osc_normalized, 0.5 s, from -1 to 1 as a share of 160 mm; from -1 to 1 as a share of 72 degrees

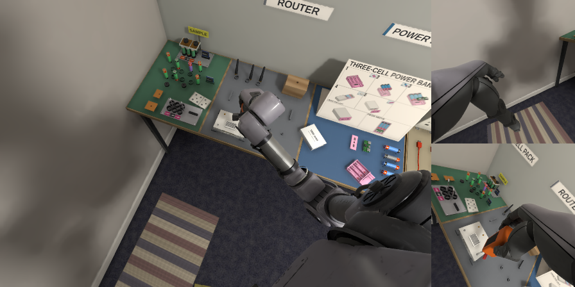R 425 -379 233, 1 -2 -100, 84 -54 2, 36, tips 15 21 124, 23 72 125, 5 73 125, -13 73 122, -33 68 110. L 195 293 218, 22 -20 -96, -89 -45 -11, 96, tips 15 12 123, 26 -105 124, 5 -106 125, -16 -106 122, -40 -102 103. Base. Camera 202 -37 909, 27 -24 -93, -66 -75 0

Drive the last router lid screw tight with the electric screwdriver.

[-0.001, -0.003, -0.039, 0.000, 0.000, 0.000, 0.56, 0.000, 0.000, 0.000, 0.000, 0.000, 0.000, 0.000, 0.000, 0.000, 0.000, 0.000, 0.000, 0.000, 0.000, 0.000, 0.000, 0.000, 0.000, 0.000, 0.000, 0.000, -1.00, 0.000, 0.000, 0.000, 0.000, 0.000, 0.000, 0.000, 0.000, 0.000, 0.000, 0.000, 0.000, 0.000, 0.000, 0.000, 0.000, 0.000, 0.000]
